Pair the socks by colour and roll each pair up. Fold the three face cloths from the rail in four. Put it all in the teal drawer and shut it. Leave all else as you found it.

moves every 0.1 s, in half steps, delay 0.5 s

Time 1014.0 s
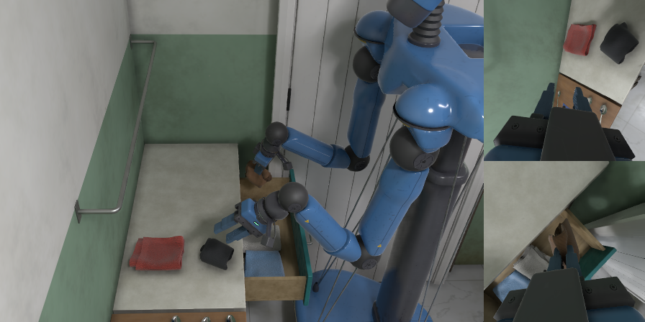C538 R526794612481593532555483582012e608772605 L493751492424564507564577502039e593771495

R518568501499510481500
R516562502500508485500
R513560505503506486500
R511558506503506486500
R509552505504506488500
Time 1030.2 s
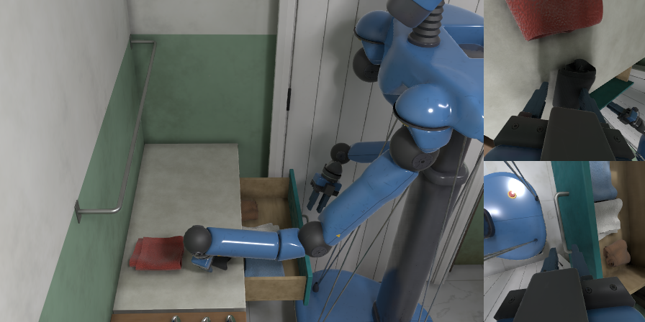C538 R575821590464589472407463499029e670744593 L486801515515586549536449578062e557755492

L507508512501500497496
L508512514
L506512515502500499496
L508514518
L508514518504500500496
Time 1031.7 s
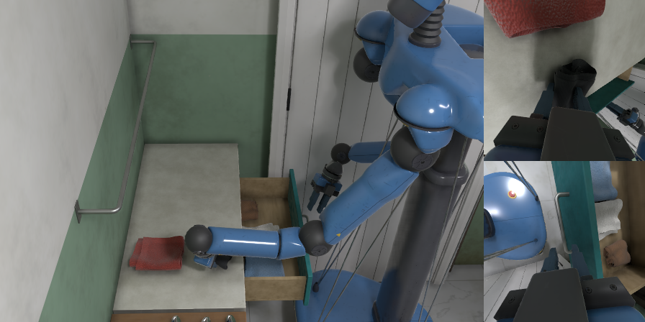C538 R575821590464589472407463499029e671744594 L488805519517586548536449578040e558756494

hold
L501506502502500499496
hold
L501504502500500500496
hold
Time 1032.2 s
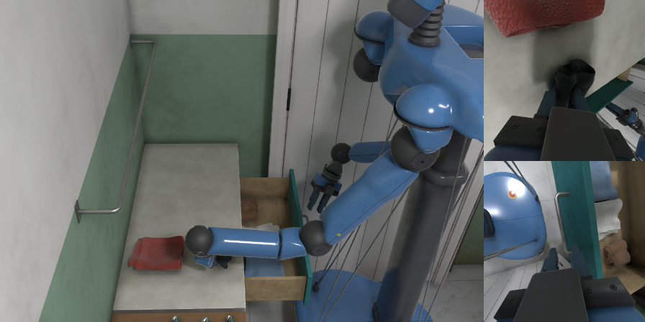C538 R575821590464589472407463499029e671744594 L488805520517585550536448577033e558757494

L500504500498498501496
hold
L500506500500500500496
hold
hold
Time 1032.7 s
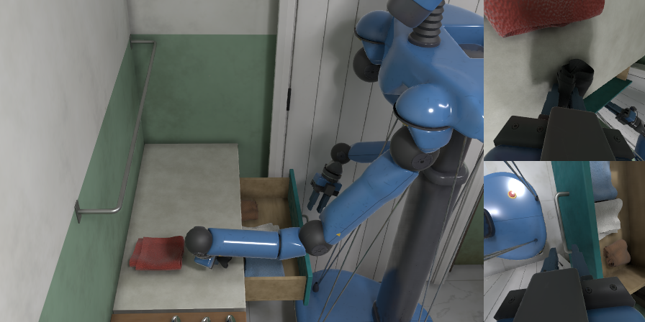C538 R575821590464589472407463499029e671744594 L489805520518584550536447577024e558756494

hold
L499506498498500501496
hold
L500506500
L500506500497498499506
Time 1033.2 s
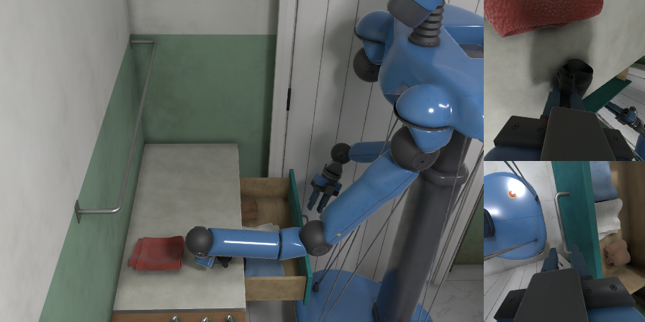C538 R575821590464589472407463499029e671744594 L489805520518584551536446576020e558757494

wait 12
L500492500496498506500
L501478502494496511500
L501466502491494515506
L501456502492492518500
L502456506494492518500
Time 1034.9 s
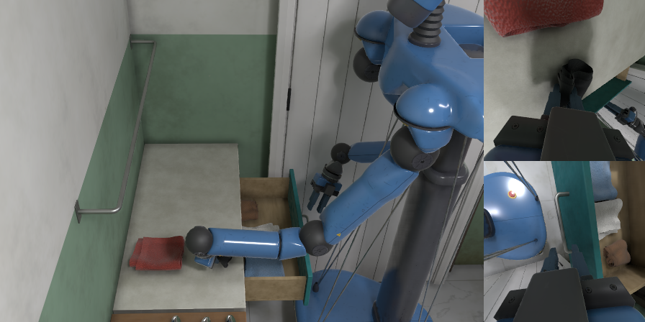C538 R575821590464589472407463499029e671744594 L489805520518584551536447577019e558757494

L503460507496494517500
L511468515499494518506
L521474524502492516500
L537478537504490516500
L548480549505490517500
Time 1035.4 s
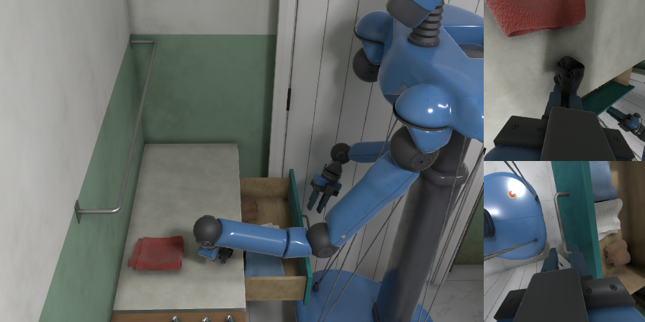C538 R575821590465589472407463499029e671744594 L489798521506588547537455581017e564760495

L556484557503490514500
L557490559504492509500
L554500562
L552506563504498498500
L556512568505498496500
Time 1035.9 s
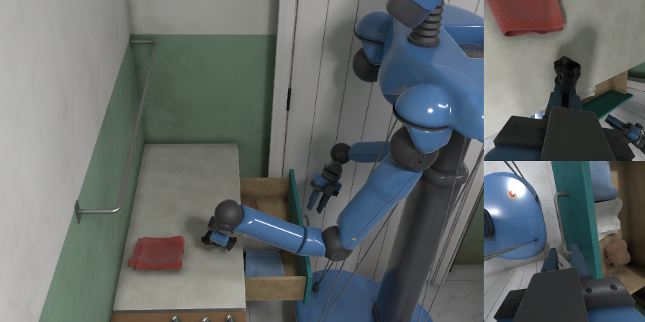C538 R574821590465589472407463499029e671744594 L493790526488588546538461584016e575766497

L560518572508498494500
L560522577510498494500
L554522579510500494500
L548526580510500494500
L542528580512500493500
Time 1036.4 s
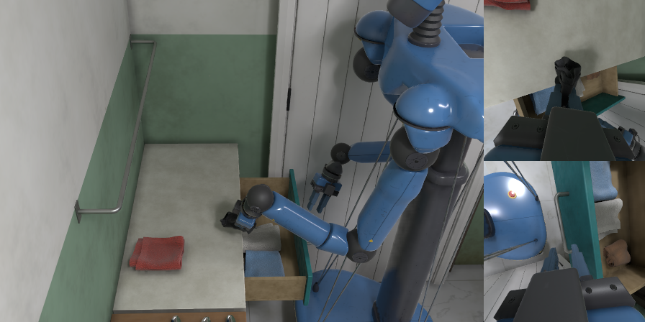C538 R575821590464589472407463499029e671744594 L509788543479586547535462585016e592770500

L534532583511504491500
L527536586510506487500
L521540589508508484500
L520546591509510481500
L518550590509512481500
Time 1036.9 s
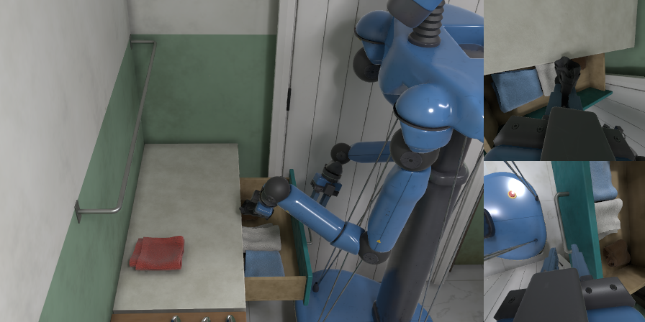C538 R575821590464589472407463499029e671744594 L524794564483583553532453583016e602772500

L516552586509514481500
L512550577509514481500
L511548569508512484500
L510546561507510486506
L509548553508510488500
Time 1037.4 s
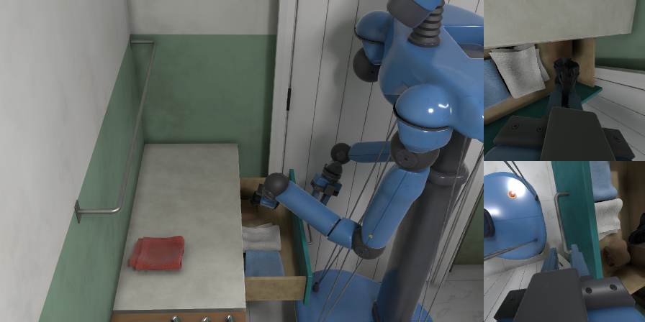C538 R575821590464589472407463499029e671744594 L532805587497579561529442576015e597771505

L508548546508512488500
L509544542506510489500
L506538536505508491500
L504530526506508493500
L502516514
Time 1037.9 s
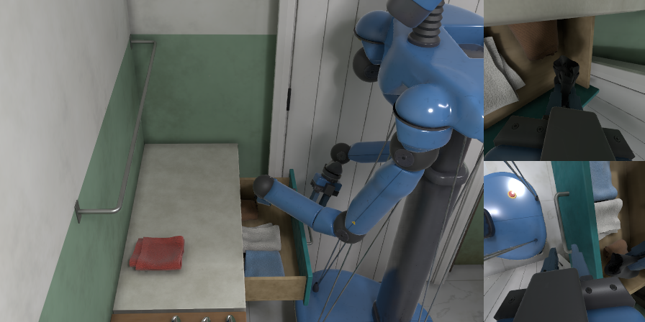C538 R575821590464589472407463499029e671744594 L536819608517574566528433568015e586767517

L500504504
hold
hold
hold
hold
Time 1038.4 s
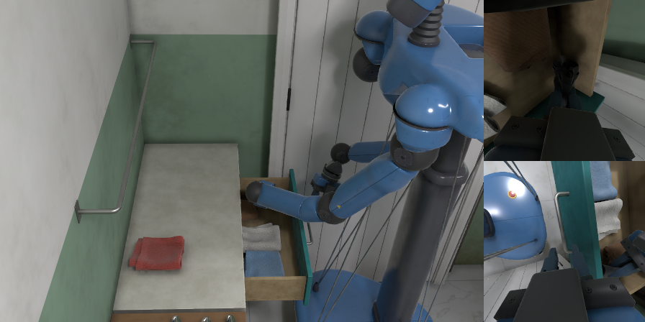C538 R575821590464589472407463499029e671744594 L538830619530567568527426562015e574759529

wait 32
L500512500
L502524499500502500500
L503528501498502501500
L504528498496502502500
L502524490494504502500
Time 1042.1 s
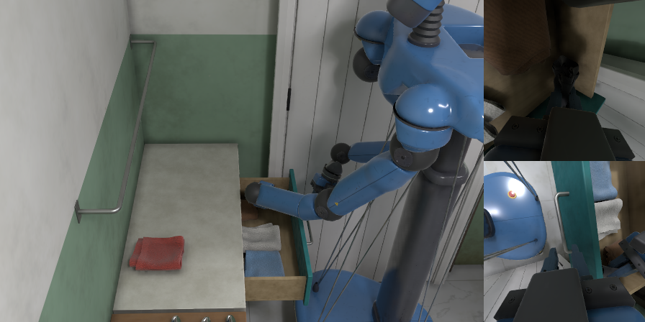C538 R575821590464589472407463499029e671744594 L538831619530567568527426561015e574758530

L501520482493506503500
L500516478490506506500
L503514475488508507500
L503514475487508505500
L501514480488508507500
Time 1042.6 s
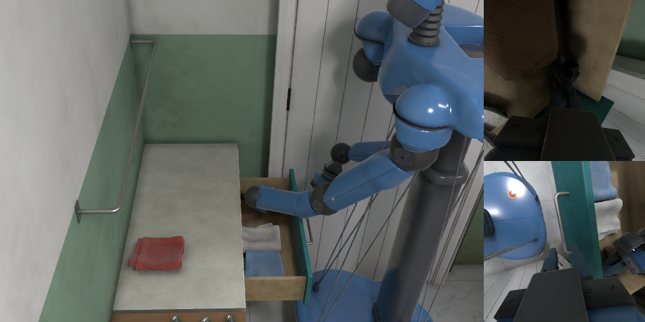C538 R575821590464589472407463499029e671744594 L539837619531568567528427562015e570755533

L501514482486508508500
L502514484486506508500
L501512487488506507500
L502510488490506506500
L501508493493502503500
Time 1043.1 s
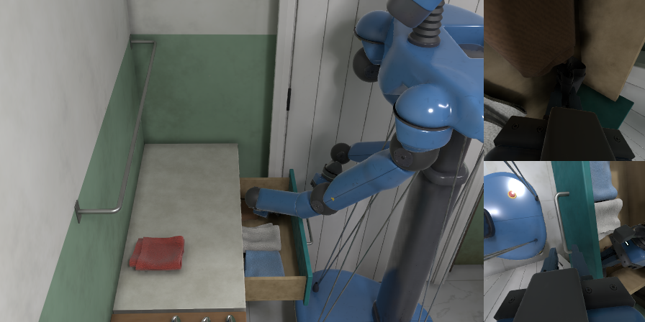C538 R575821590464589472407463499029e671744594 L539841613531575558536434566015e570755533

hold
hold
hold
hold
hold
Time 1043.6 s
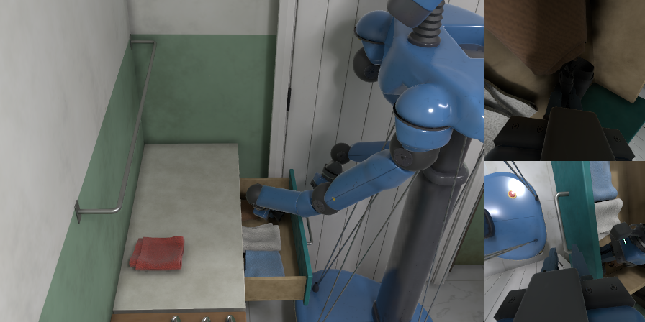C538 R575821590464589472407463499029e671744594 L539844610529583548544444570015e571756533

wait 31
L502502499498500501510
L503500503498500501518
L504498505
L502494506500502500516
L500494506
L502494506500500500500
L500492500498498501500
L498492490496498502503
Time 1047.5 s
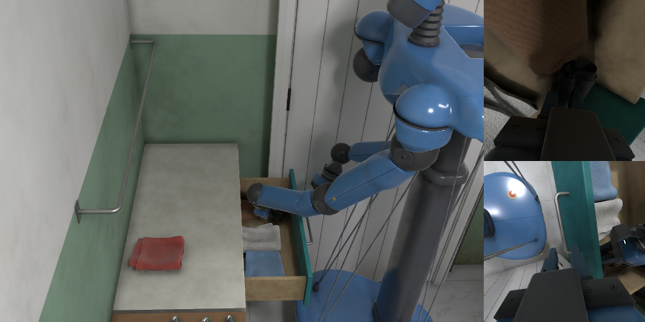C538 R575821590464589472407463499029e671744594 L539844610528584546544446571032e572756533

L495492483495498504500
L494490481493498505500
L496488480493498505500
L495482478494498507500
L495474476495498509500
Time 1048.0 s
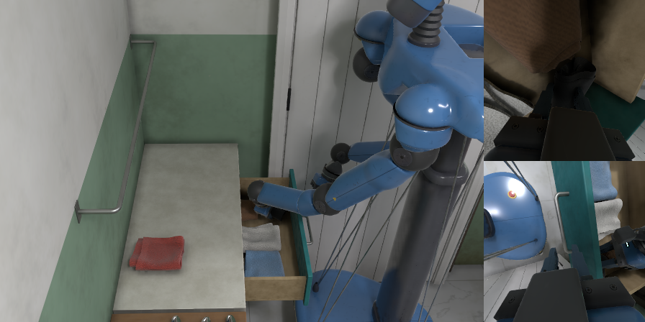C538 R575821590464589472407463499029e671744594 L540843611528584546544446572045e573756533

L494462474495498509500
L494448474494500511500
L493438473495502513500
L492432471495502515500
L491432467494504518500
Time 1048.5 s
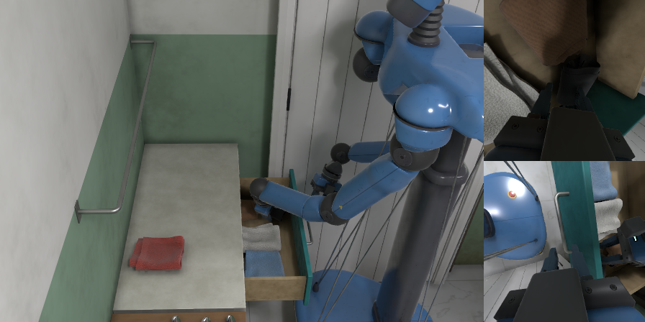C538 R575821590465589472407463499029e671744594 L538839605522588541546453576045e578761528

L488434462491506521500
L484434455490508524500
L478438453487510527500
L475442450486512529503
L472448449484514530500
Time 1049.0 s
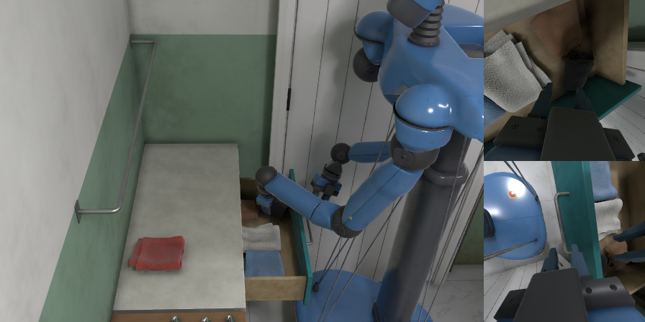C538 R575821590464589472407463499029e671744594 L536823597511592537551463577045e585766520

L469450446484514530500
L464454445484516530500
L462460444484518530500
L458468440485518526500
L452474437486518523500
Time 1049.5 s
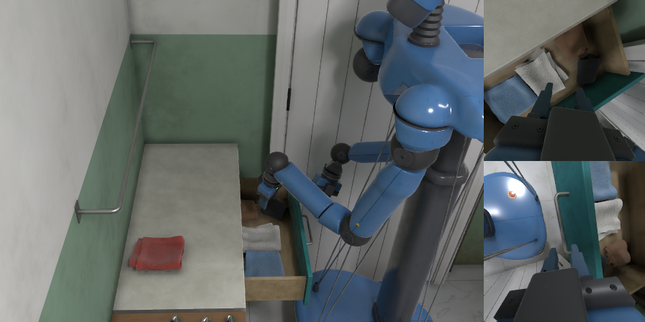C538 R575821590464589472407463499029e671744594 L531806584490596527565485575045e591769514

L444480437488520518500
L437488437488522512500
L430492436487522510500
L424492436484522509500
L419492434483522505500
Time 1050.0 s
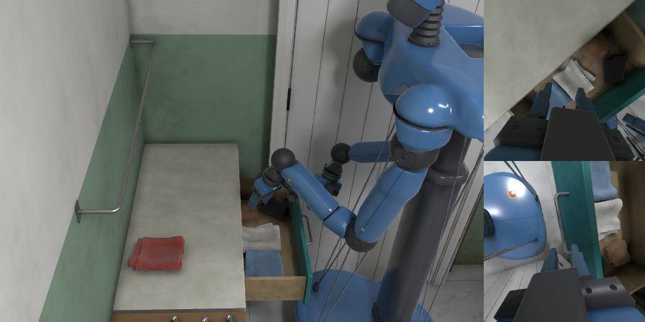C538 R575821590464589472407463499029e671744594 L520795568469593517576514563048e594770510

L415492436482522503500
L414494438482522503500
L414494438481522501500
L416494439481522501500
L419494445481520501503
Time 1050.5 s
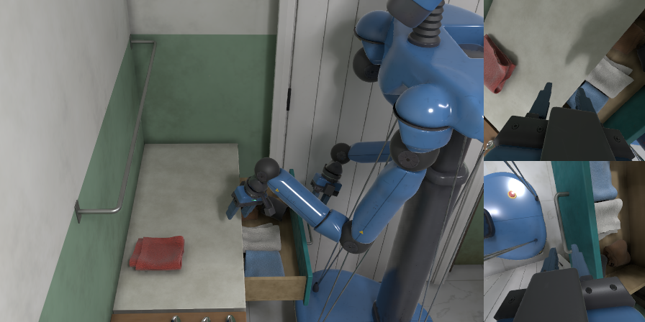C538 R575821590464589472407463499029e671744594 L502791551462592513585529543048e590769508

L426496451483518501500
L433496454486518502500
L443496461488514503500
L455496469490510502500
L475496482494506500500
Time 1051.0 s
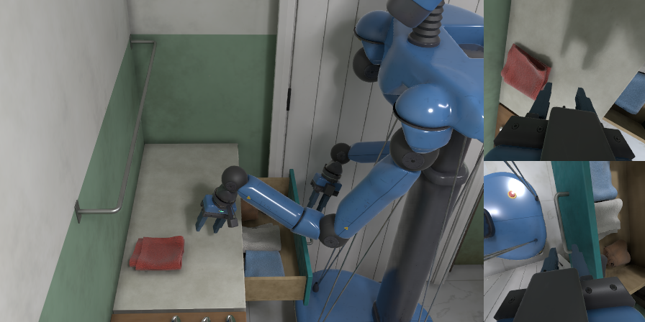C538 R575821590464589472407463499029e671744594 L478790534463593505592536519048e573764508

L493498494
hold
hold
L498510501501500497500
L494522502500500496500
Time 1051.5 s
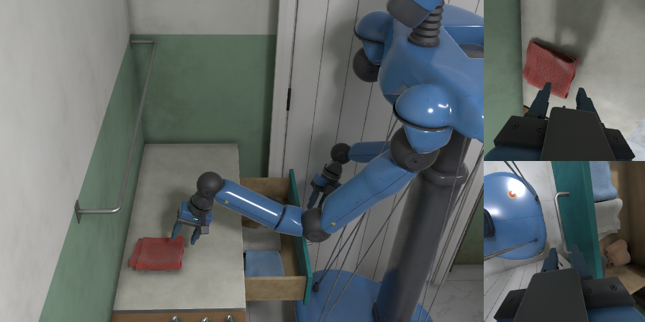C538 R575821590464589472407463499029e671744594 L462789523463593499593537502051e560757507

L490530502500500494500
L489534500501500491500
L489536500501500491500
L489538500501500491500
L489538500501500491500
